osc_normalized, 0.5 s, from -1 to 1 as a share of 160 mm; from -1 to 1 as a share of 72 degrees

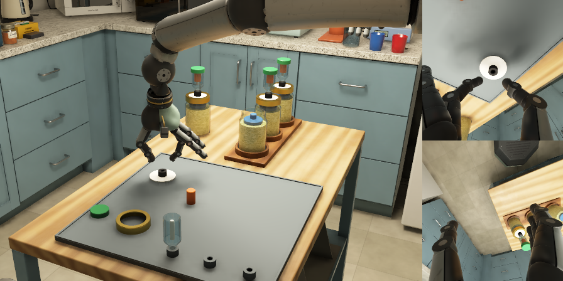R 492 -322 332, 0 0 -100, 0 100 0, 126, tips 0 -75 145, 23 74 147, 0 74 147, -23 74 147. L 698 326 73, 9 -10 -99, 66 75 -1, 35, tips 0 27 145, 23 -102 129, 0 -25 147, -23 -102 129. Base. Camera -146 1094 615, 61 -68 -40, -74 -67 1

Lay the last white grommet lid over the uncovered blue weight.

[0.000, -0.002, 0.000, 0.000, 0.000, 0.000, -1.00, 0.000, 0.000, 0.000, 0.000, 0.000, 0.000, 0.000, 0.000, 0.000, 0.000, 0.000, 0.000, 0.001, 0.002, -0.071, 0.001, 0.000, 0.006, 0.45, 0.000, 0.000, 0.000, 0.000, 0.000, 0.000, 0.000, 0.000, 0.000, 0.000, 0.000, 0.000, 0.000, 0.000, 0.000]
